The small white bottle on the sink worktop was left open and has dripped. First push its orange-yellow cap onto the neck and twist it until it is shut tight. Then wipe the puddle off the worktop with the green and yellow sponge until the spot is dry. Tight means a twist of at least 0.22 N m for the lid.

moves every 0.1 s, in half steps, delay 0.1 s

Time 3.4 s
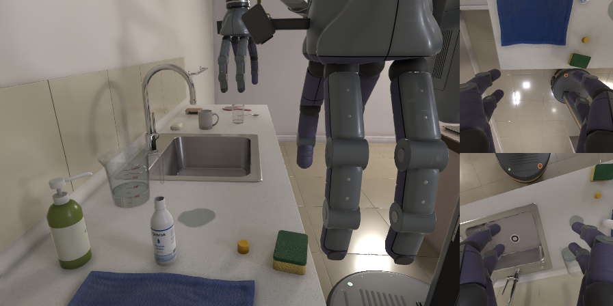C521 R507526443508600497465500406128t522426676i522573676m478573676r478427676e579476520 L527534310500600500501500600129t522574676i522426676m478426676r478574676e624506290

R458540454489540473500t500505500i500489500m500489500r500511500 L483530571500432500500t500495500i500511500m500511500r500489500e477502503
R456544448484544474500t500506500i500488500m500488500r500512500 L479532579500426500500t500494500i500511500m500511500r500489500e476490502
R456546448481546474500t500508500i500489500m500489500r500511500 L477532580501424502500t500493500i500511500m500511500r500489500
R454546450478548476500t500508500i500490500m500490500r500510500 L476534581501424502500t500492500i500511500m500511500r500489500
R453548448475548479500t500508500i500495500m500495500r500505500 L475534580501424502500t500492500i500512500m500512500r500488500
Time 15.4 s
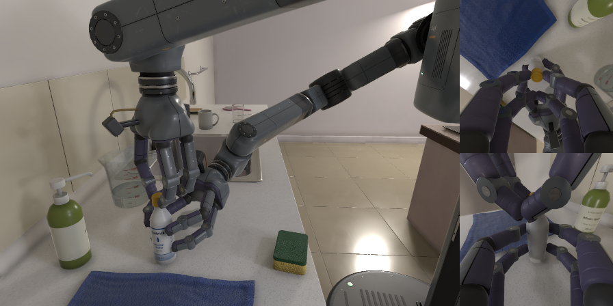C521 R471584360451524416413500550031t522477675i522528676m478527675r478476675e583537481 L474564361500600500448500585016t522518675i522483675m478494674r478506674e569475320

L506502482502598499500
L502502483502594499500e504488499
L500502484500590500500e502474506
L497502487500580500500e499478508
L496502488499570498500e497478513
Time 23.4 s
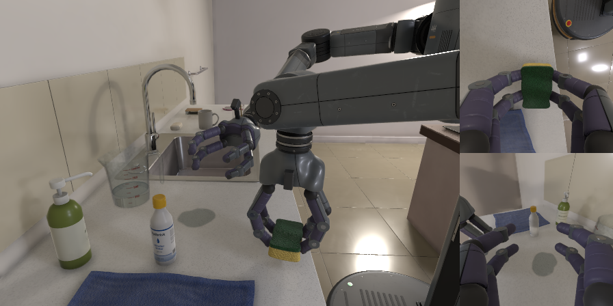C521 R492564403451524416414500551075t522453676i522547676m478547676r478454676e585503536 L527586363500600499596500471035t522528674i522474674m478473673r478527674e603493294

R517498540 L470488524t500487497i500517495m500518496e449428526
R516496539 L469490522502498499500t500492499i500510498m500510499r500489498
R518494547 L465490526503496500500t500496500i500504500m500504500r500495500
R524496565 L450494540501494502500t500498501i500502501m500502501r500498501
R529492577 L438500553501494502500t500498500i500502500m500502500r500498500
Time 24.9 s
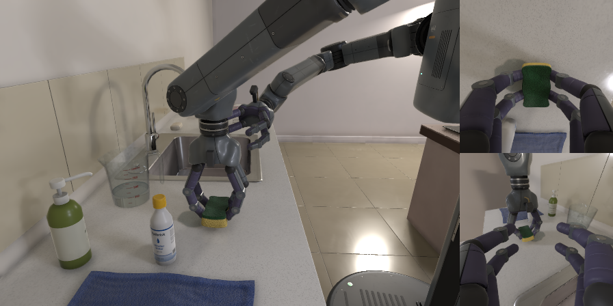C521 R505561436451524416413500550075t522453676i522547676m478547676r478454676e613513563 L494589391501600500599499486039t522529676i522471676m478470676r478530677e563470330

Lt500497500
Lr500496499
L499500498
R500500500 L497504500
L495508504
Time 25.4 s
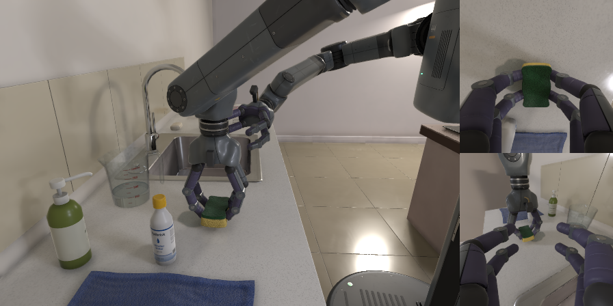C521 R505561436451524416413500550075t522453676i522547676m478547676r478454676e613513563 L493589390500600500599500486040t522529677i522470676m478470676r478530677e563470330

L490516513498500501500
L482526522
L471522531
L461508534
L450504525e474508547
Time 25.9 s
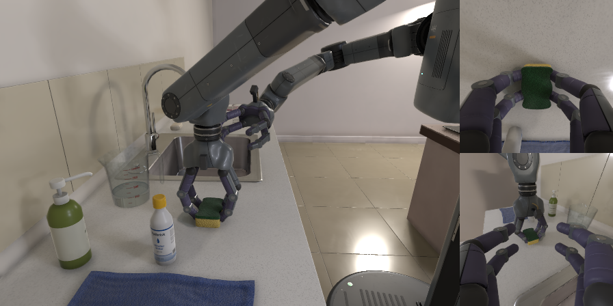C521 R506561436451524416413500550075t522453676i522547676m478547676r478454676e613513563 L487593397500600499599500486039t522529677i522471676m478470676r478531677e557473339

L441506509e476498556
L441504494e480490555
L452502482e488494536
L473502486e496498514
L492504491e498502501
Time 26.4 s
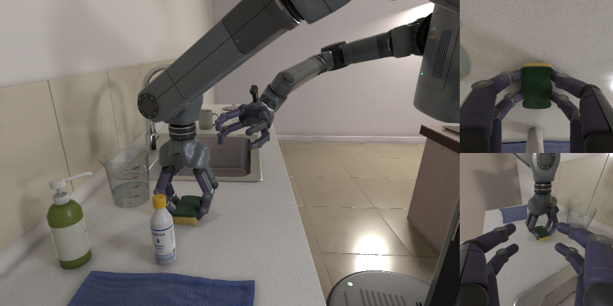C521 R505561436451524416414500550075t522453676i522547676m478547676r478454676e613513563 L475593397500600500599500486039t522529677i522471676m478470676r478531677e553472349

Le502498499
hold
L499502498
hold
L495504497501498504500
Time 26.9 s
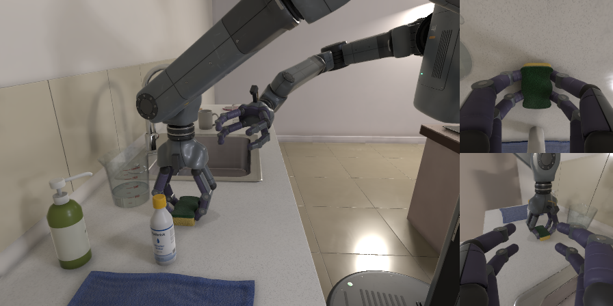C521 R505561436451524416413500550075t522453676i522547676m478547676r478454676e613513563 L475593396500600500599500486039t522529677i522471676m478470676r478531677e553472350

L489506496503498510500
L496506485e509506472
L510506471e511506466
L529506466500500497500e514498466
L545504469498500494500e518490468
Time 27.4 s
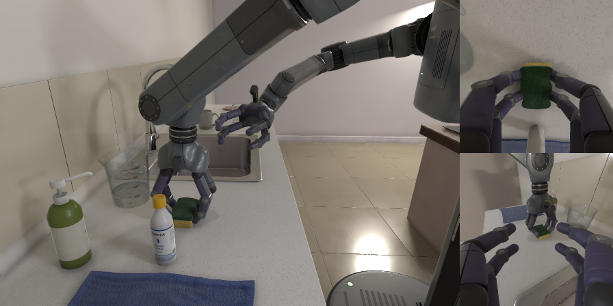C521 R505561436451524416413500550075t522453676i522547676m478547676r478454676e613513563 L475593393495600501599505487040t522529677i522470676m478470676r478530676e554472345

L556504483498500494500e515486475
L558504499498500494500
L552504517
L541504529
L511504532e492508512
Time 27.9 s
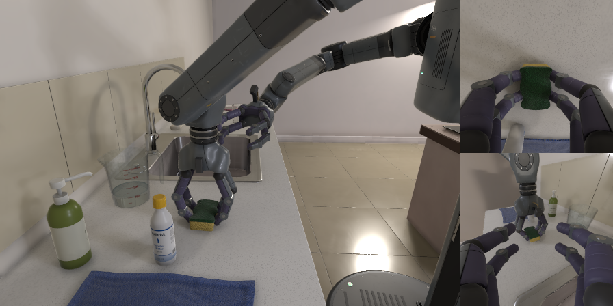C521 R506561436451524416413500550075t522453676i522547676m478547676r478454676e613513563 L489593394499600500599501486040t522529677i522470676m478469676r478530676e558467340

L477504532e483528517
L455504521501500502500e481532518
L445504506502500506500e486524514
L442504492502500506500e488512520
L443504484502500506500e489502527
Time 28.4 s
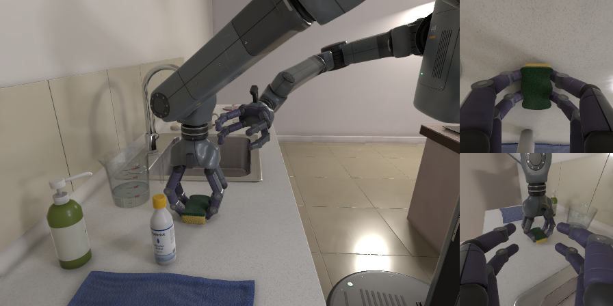C521 R506561436451524416413500550075t522453676i522547676m478547676r478454676e613513563 L478593398497600501599503486040t522529677i522470676m478470676r478531676e554472345

L470504473e498500504
L503504462500500500500e510506471
L531504462499500496500e517500461
L549504468498500494500
L556504486498500494500
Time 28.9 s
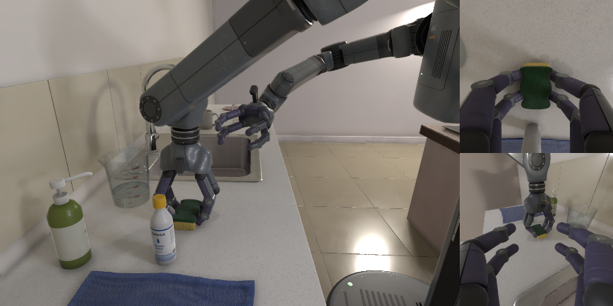C521 R505561436451524416413500550075t522453676i522547676m478547676r478454676e613513563 L479593390498600501599502486040t522529677i522470676m478470676r478530676e556472341

L558504505
L554496510
L551484505
L551466484500502497500
L558452461500506497500
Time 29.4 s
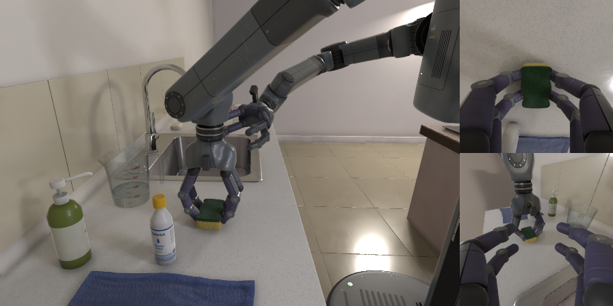C521 R505561436451524416413500550075t522453676i522547676m478547676r478454676e613514563 L493590390499600500599501486040t522529677i522470676m478469676r478531677e563465334

L572460442499508498500
L581480432499510498500
L584494429499512498500
L586498431500512497500
L581508435500510497500
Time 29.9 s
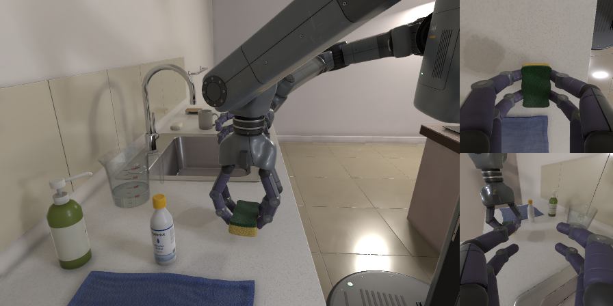C521 R505561436451524416413500550075t522453676i522547676m478547676r478454676e613514563 L514584373499600501597501476040t522529677i522470676m478469676r478531677e583463312

L572522442499510498500
L553532460497510497500
L531538478497508497500
L514532489
L506518495
